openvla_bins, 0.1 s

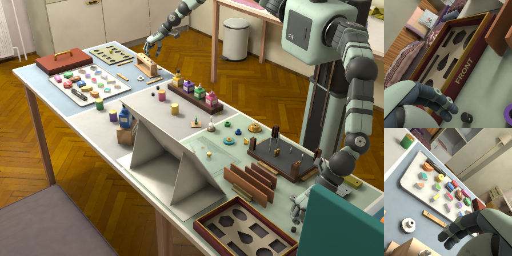R -194 -363 2038, -11 84 52, -96 6 -29, 27, tips 13 20 105, 20 59 106, 5 59 105, -8 34 56. L 324 263 1214, 0 83 55, 90 -24 37, 26, tips 13 -20 105, 20 -58 105, 5 -59 105, -8 -34 55. Base. Camera 942, 0 -83 -56

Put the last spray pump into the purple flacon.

126 134 131 128 128 128 73 128 130 128 128 125 128 128 126 128 128 128 128 128 128 128 128 128 128 82 128 128 128 128 128 128 128 128 128 128 128 128 128 128 128
